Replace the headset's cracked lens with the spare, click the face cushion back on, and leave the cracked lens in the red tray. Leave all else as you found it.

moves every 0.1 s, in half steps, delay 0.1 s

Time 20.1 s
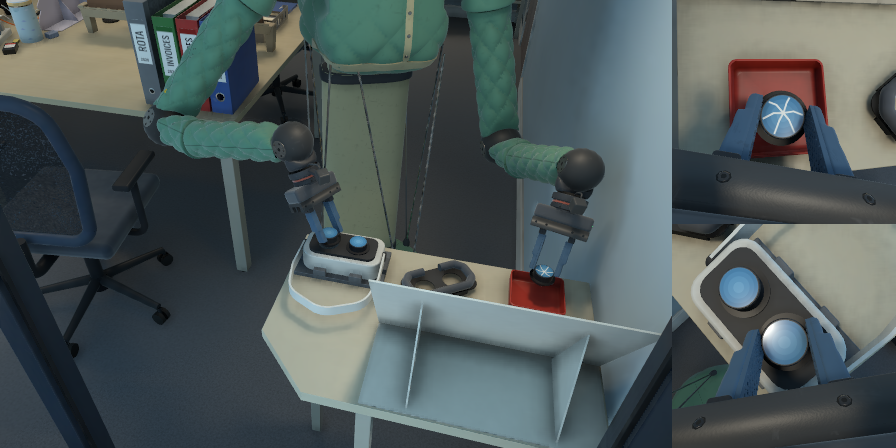C539 R497692484537586464430500429038e386677585 L606696459470580448413500549038e619702603

R501510503 L497538496
R503506504 L501530503
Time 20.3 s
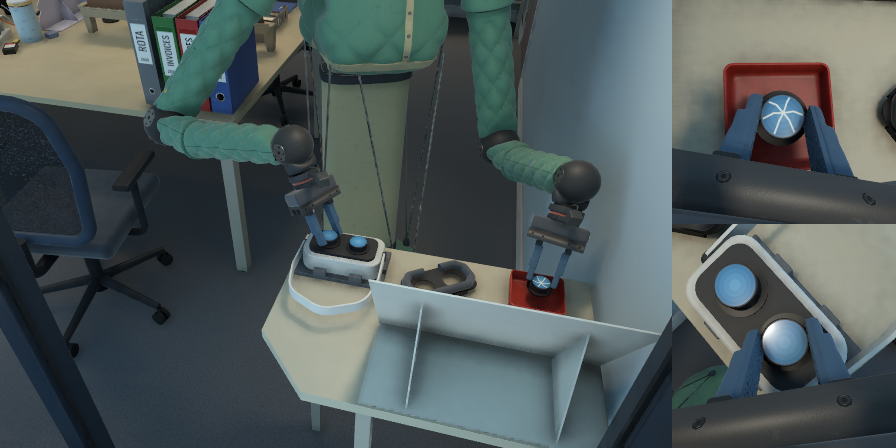C539 R497694484537586464430500429038e386677586 L605701456471580448413500549038e617703602

L503520504
L503510504
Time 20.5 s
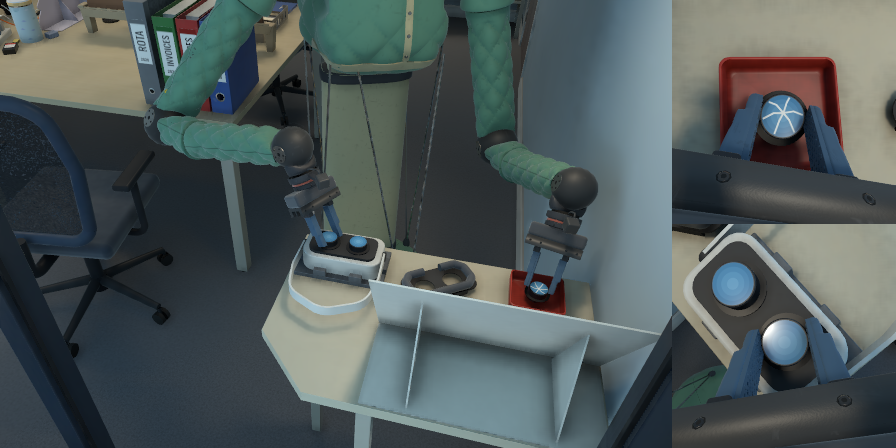C539 R497695484537586464430500429038e386677586 L605704456471580448413500549038e616703604

L502504501500500500516
hold
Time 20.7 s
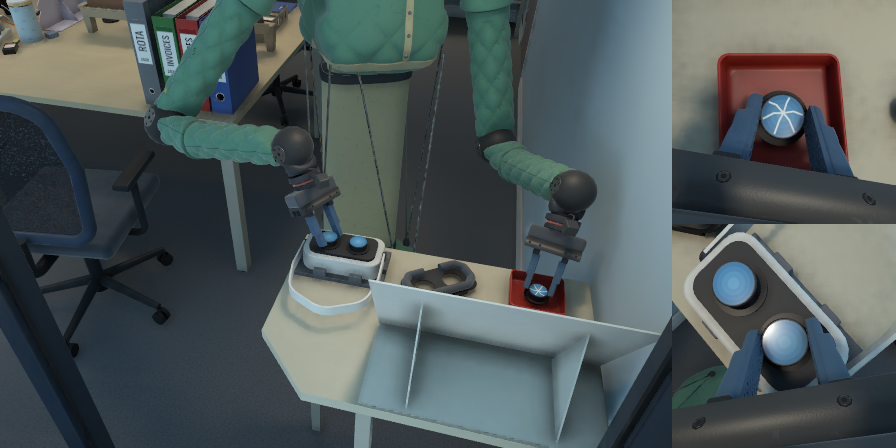C539 R497695484537586464430500429038e386677586 L605705456471580448413500549038e616703604

hold
hold
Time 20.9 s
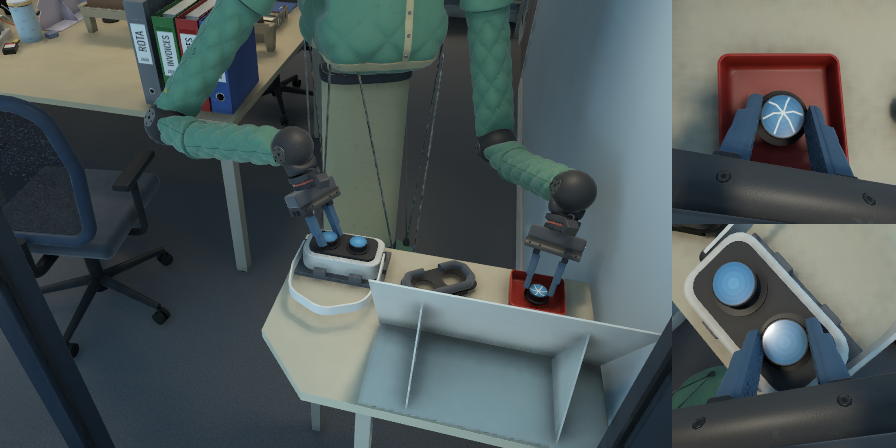C539 R497695484537586464430500429038e386677586 L605706456471580448413500549046e616703604

L501496503
hold
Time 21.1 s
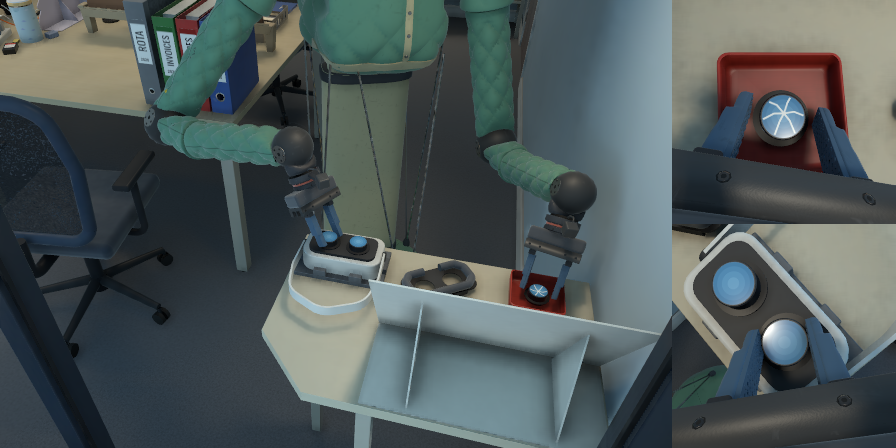C539 R497695484537586464430500429038e386677586 L605706456471580448413500549054e616703604

hold
hold
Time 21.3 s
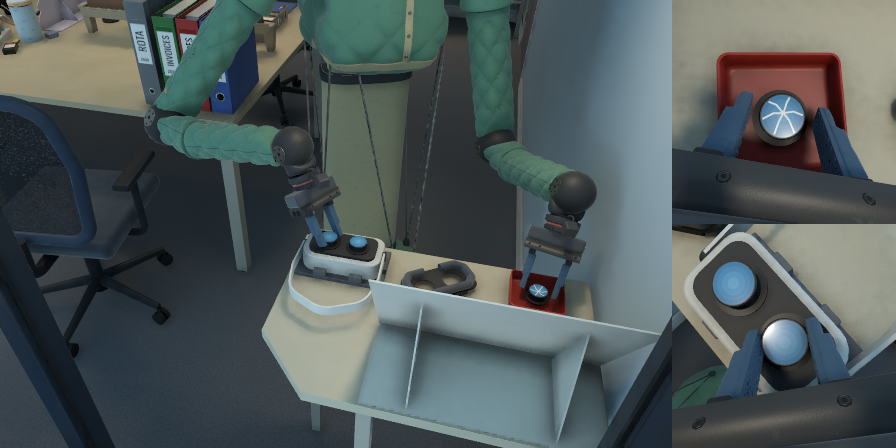C539 R497695484537586464430500429038e386677586 L605706456471580448413500549054e616703604

R501500503500500500518 L502482501e510496489
L499464502500500500503
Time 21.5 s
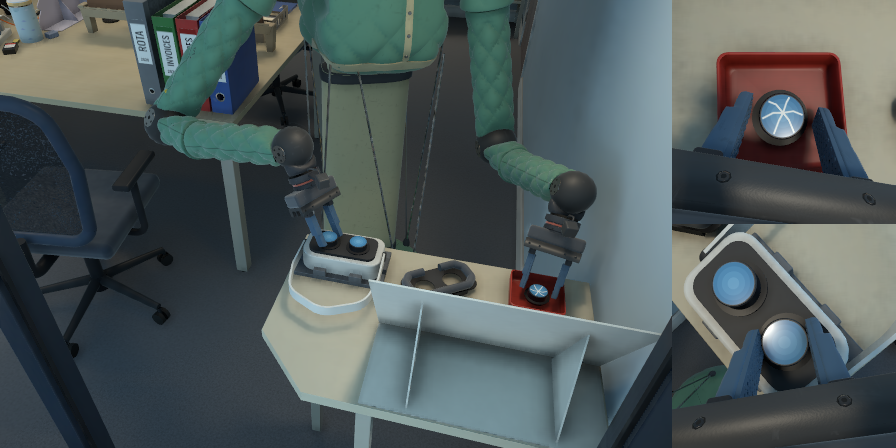C539 R497695484537586464430500429038e386677586 L605706456471580448413500549054e616703604

L491442504500504500500
L478430507500510500511
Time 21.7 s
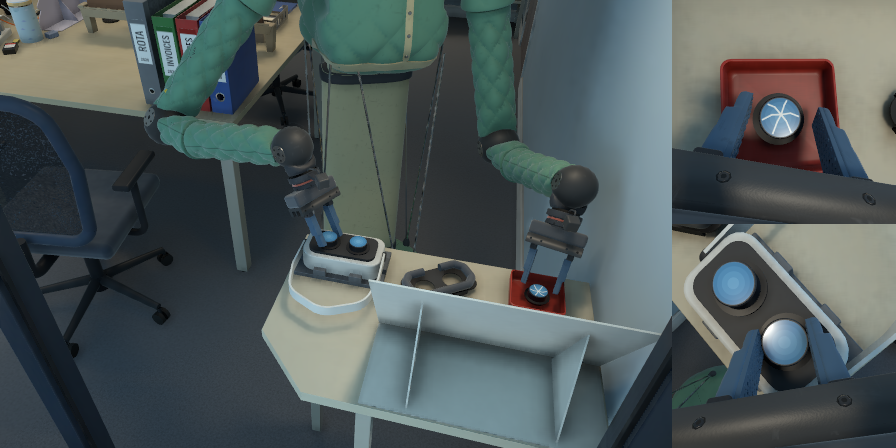C539 R497695484537586464430500429038e386677586 L604701457471580448413500550055e617703603

L452450511500520500500e510492472
R502496501 L426480516501530503508e507494481
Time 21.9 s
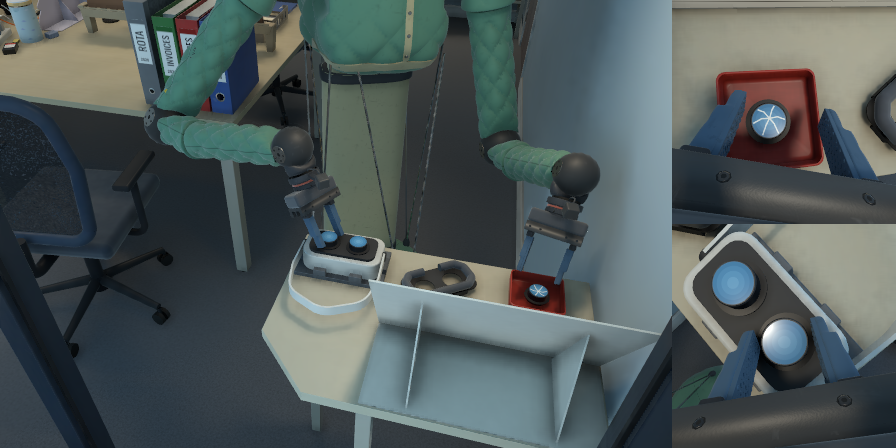C539 R497695484537586464430500429056e386677586 L599693457467580450417501556065e618702599

R501480503 L418498518499534502500
R497464501500500500508 L418502518500534500509
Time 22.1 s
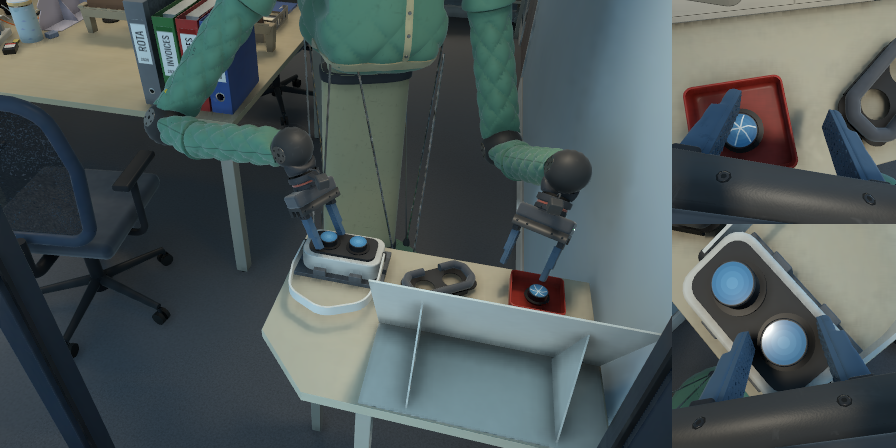C539 R497694484537586464430500429056e386677586 L592693459462580454423500564073e619702599

R480452490500502500500 L417502520500534500500
R457446473498504499514 L416502519499536502508
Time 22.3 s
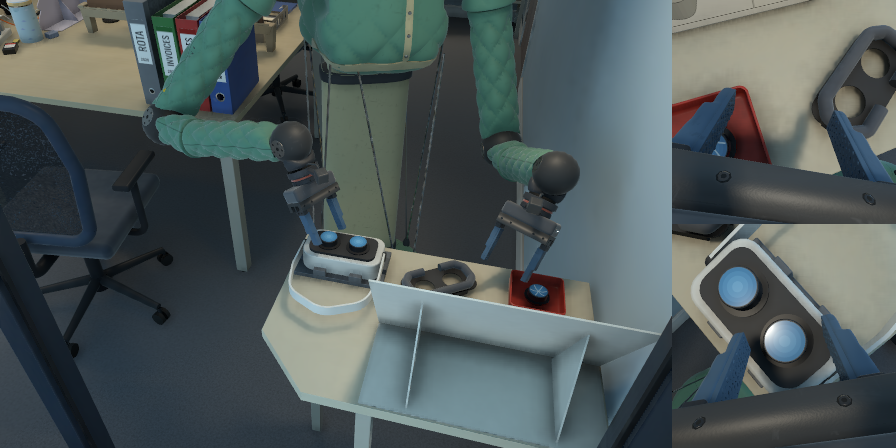C539 R496690484537586464430500429064e385676585 L583694461457580459432500573082e618702598

R434462459498508499500 L418504518499534502500
R414478449496510498515 L417504520502534501507e496496473
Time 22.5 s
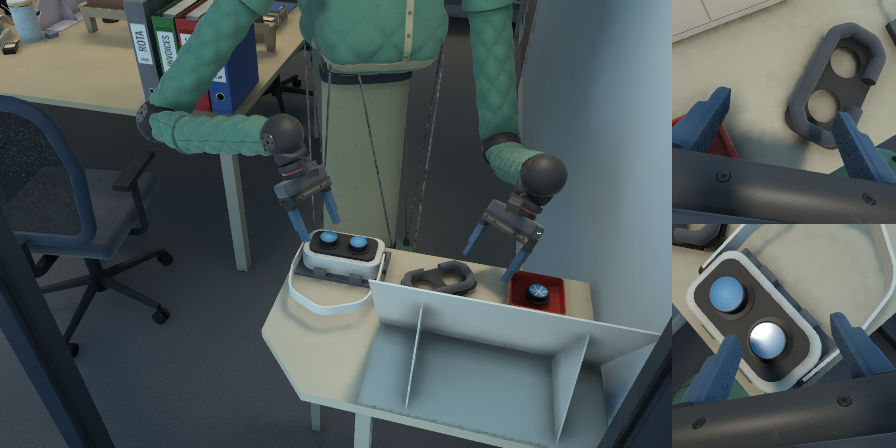C539 R488684479536585462428500431078e380671583 L572694463450580466444500583090e617701596

R409486446496510498500 L422502520502532501500
R410486447496510498512 L432500519500530500503
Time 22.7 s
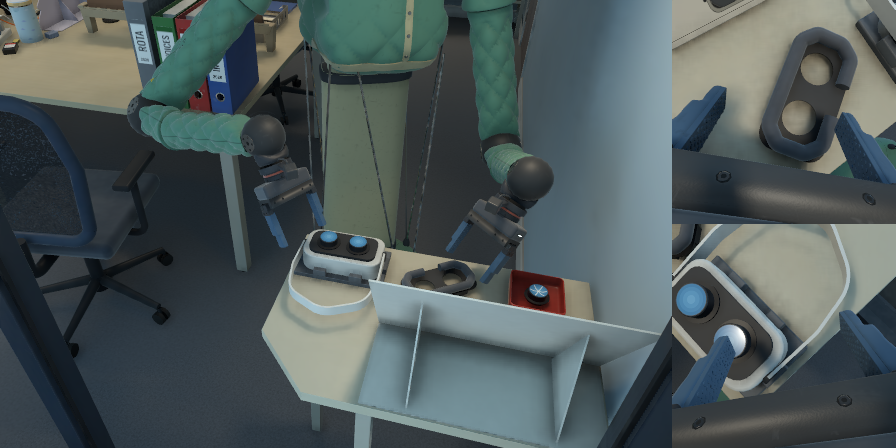C539 R478683472536584460425500434093e375667584 L563695465447580473455500589097e616701593

R415488451496510498500e474474507 L452500514499522502500
R422490455496508498505 L470500509499514502500
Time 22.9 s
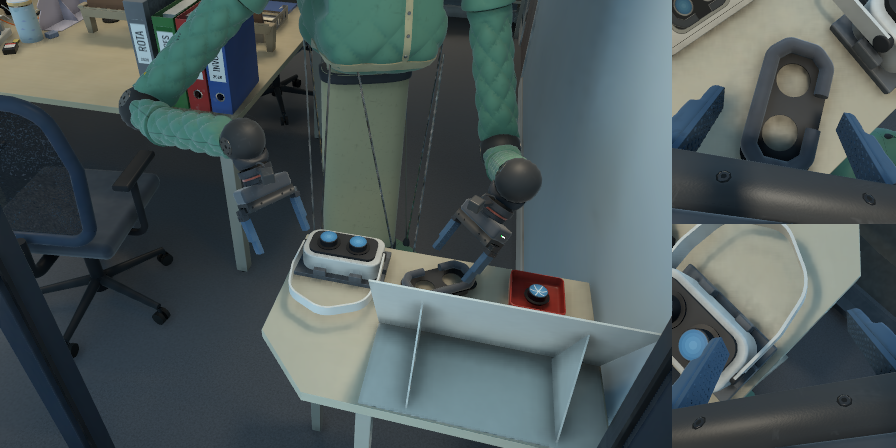C539 R471682468535584458423500436105e373665584 L558695466445580477462500592100e616701592

R442490465498506499500 L487498507
R464492479498506499500 L498498504500502500500
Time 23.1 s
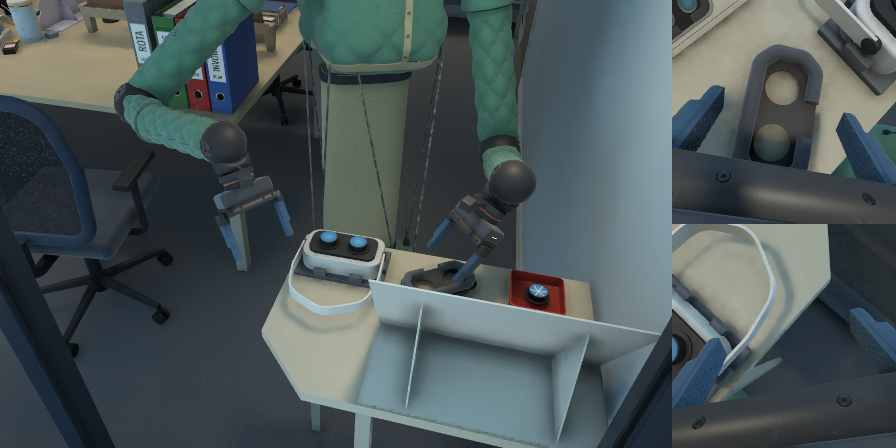C539 R462682463535583457422500438110e370662586 L555695467444580479465500594100e615701591

R484496492
hold
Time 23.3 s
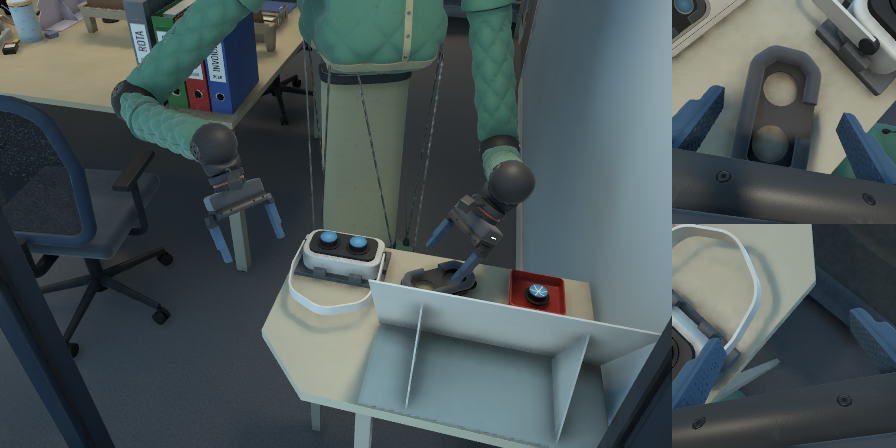C539 R459681461534583456420501439110e369660586 L555696467444580479466500594100e615701591

hold
hold
L501506503
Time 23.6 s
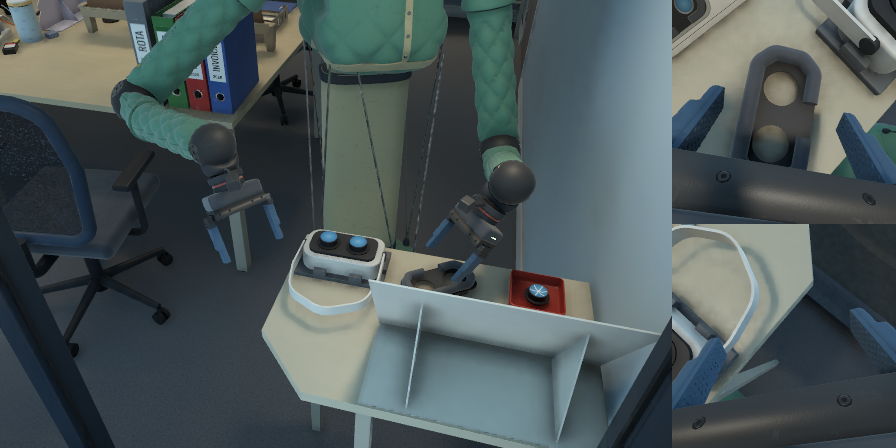C539 R459681461534583456420500439110e369660586 L555696467444580479466500594100e615701591

L501520503
L501534503
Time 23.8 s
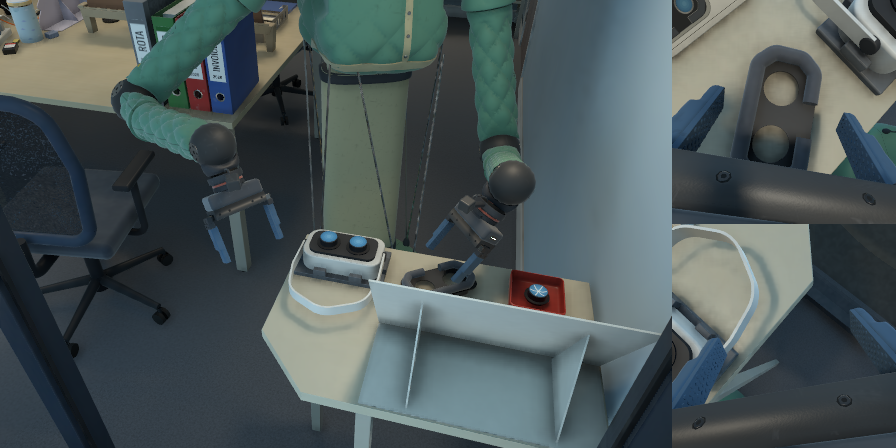C539 R459681461534583456420500440110e369660587 L555696467444580479466500594100e615701591

L502542501
L502542501
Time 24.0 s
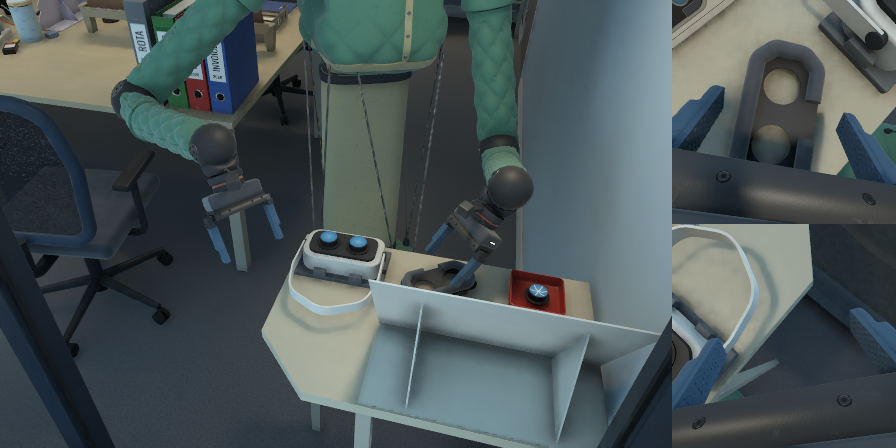C539 R459681461534583456420500440110e369660587 L555700467444580480466500594100e615701593

L503536504499500502500
L501528503
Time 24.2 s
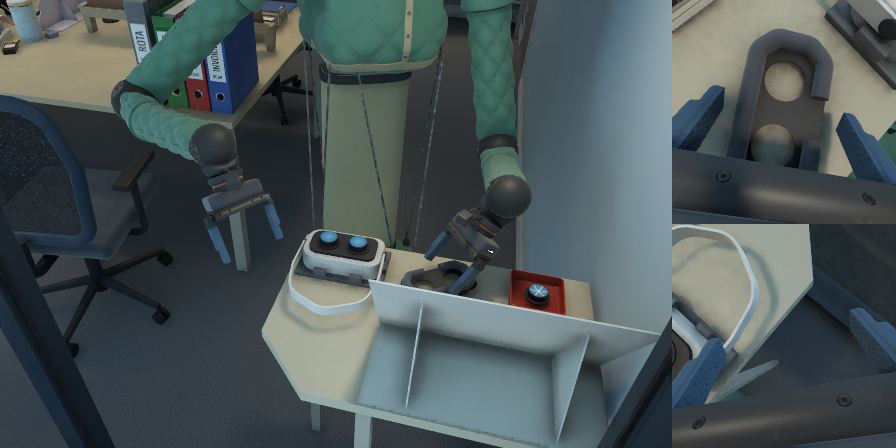C539 R459681461534583456420500440110e369660587 L555705467444580480466500594100e615702594

L501520503
L502510501
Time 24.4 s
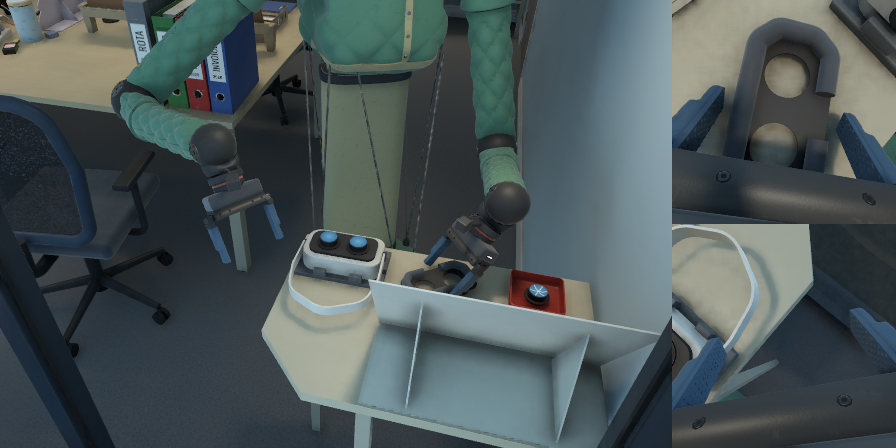C539 R459681461534583456420500440110e369660586 L555709467443580479466500594100e614702596

hold
hold
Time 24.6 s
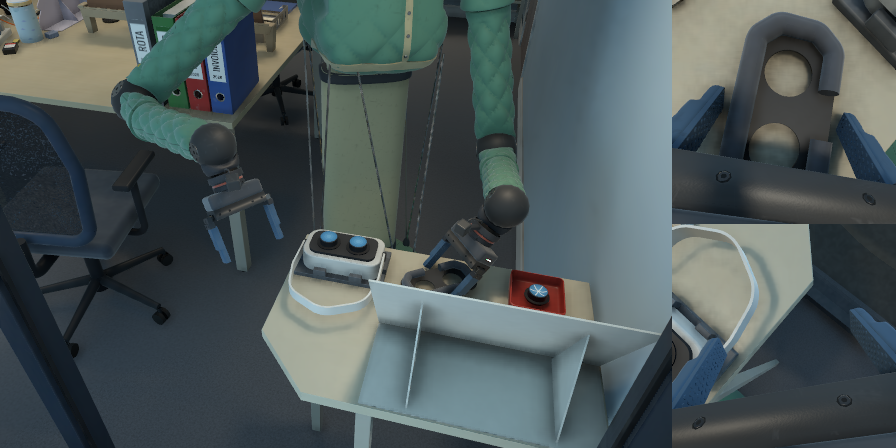C539 R459681461534583456420500440110e369660586 L555710467443580479466500594100e614702596

L501496503500500500460
L501498503500500500460
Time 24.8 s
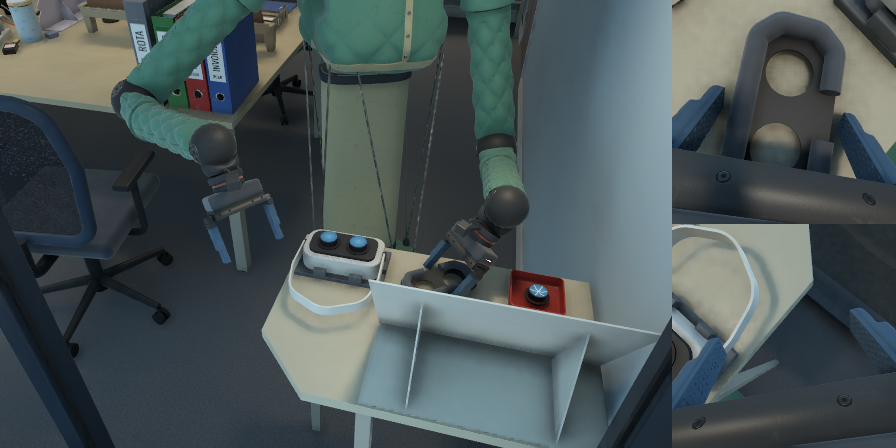C539 R459681461534583456420500440110e369660586 L555710467443580479466500594100e614702596

L501498503500500500460
L501498503500500500490
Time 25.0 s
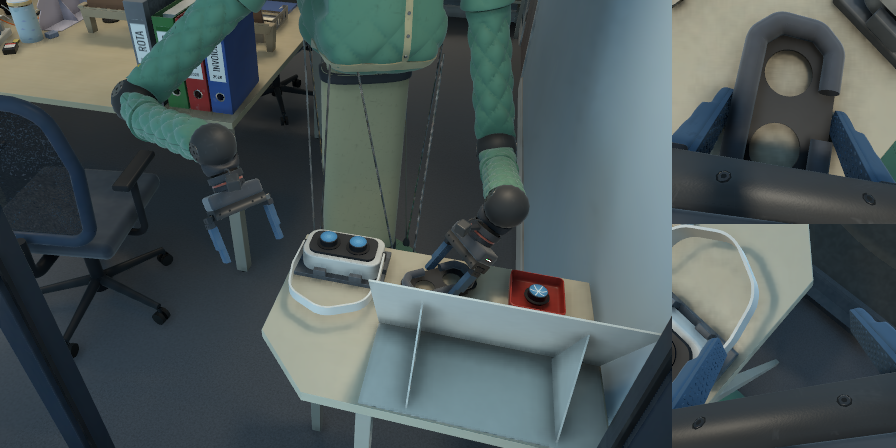C539 R459681461534583456420500440110e369660586 L555710467443580479466500594083e614702596

L501498503500500500490
L502498501500500500490
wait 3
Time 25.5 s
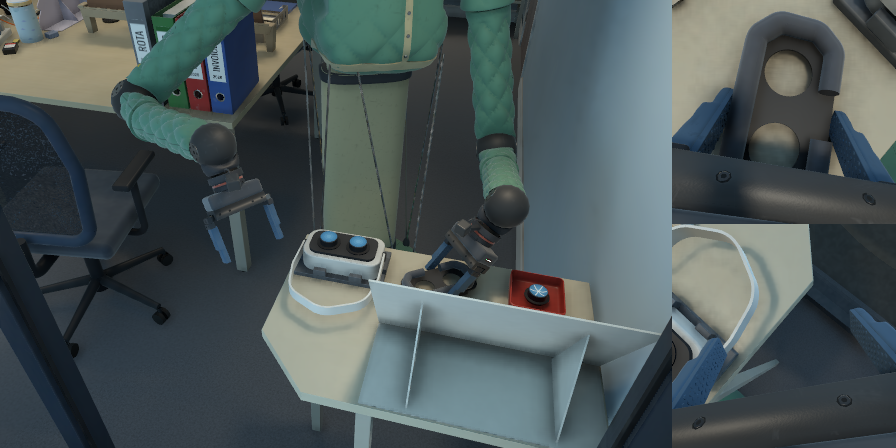C539 R459681461534583456420500440110e369660586 L555710467443580479466500594083e614702596

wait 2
L501480503
L501460503
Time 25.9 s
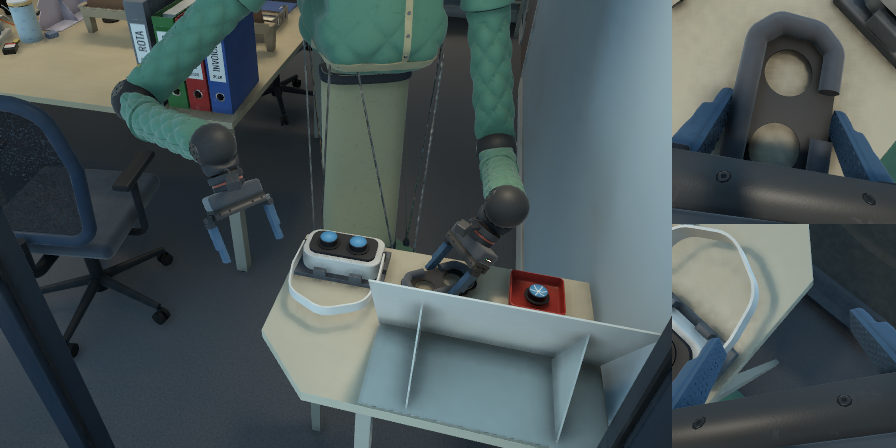C539 R459681461534583456420500440110e369660586 L555710467443580480466500594083e614702596

L502432501
L498410504e505490460
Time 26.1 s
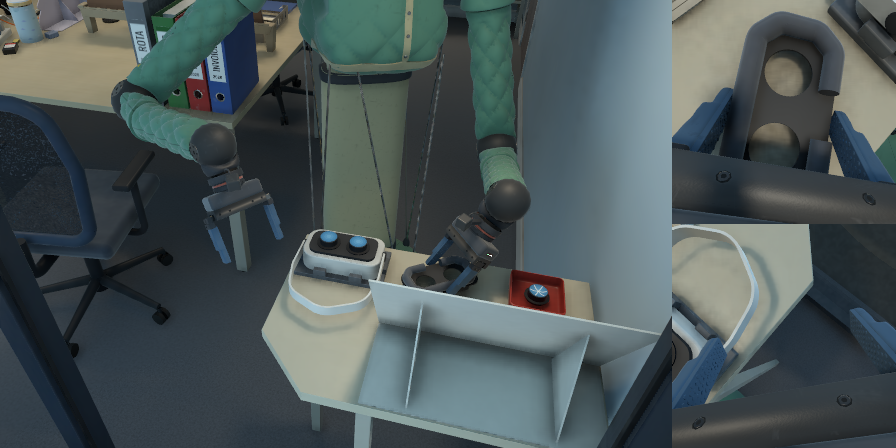C539 R459681461534583456420500440110e369660586 L555705467443580479466500594083e614702595

L480404508500506500500e501486451
L458414516500516500500e489486447
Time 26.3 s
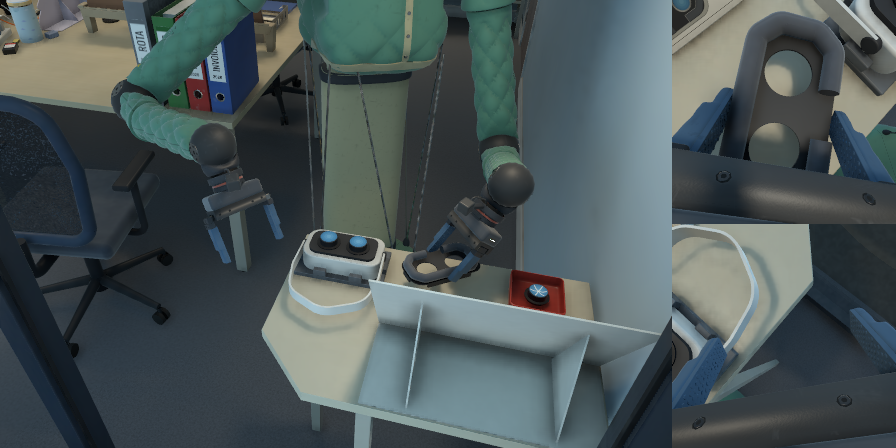C539 R459681461534583456420500440110e369660586 L554694467443580480466500594083e615701592

L429442524502526501500e477490450
L406474533502532501500e468494457
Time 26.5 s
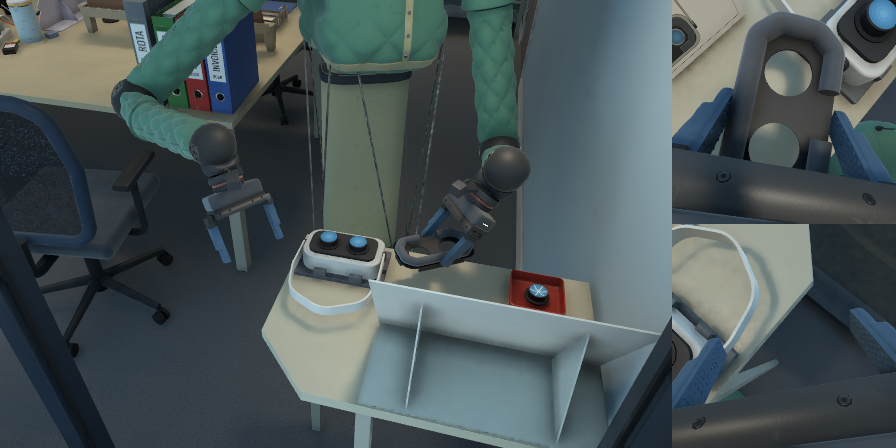C539 R459681461534583455420500440110e369660587 L548686469442580484473500596083e614700587

L395490533499534502500e464494461
L391496536499536502500
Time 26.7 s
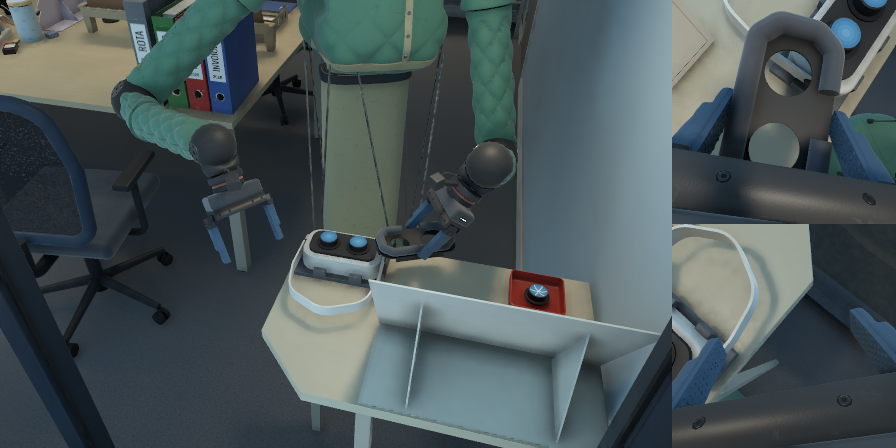C539 R459682461534583456420500440110e369660587 L537685473441580492486500599083e611699583

L398496535499536502500
L398496535499536502500e479484449
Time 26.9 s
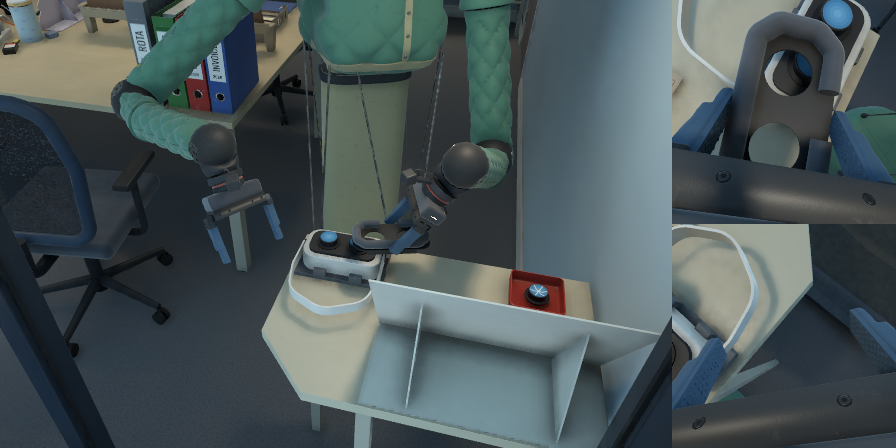C539 R459681461534583456420500440110e369660586 L522685477440580502503500600083e605698578

L405498532500534500500e499478441
L415504528502530501500e486480450
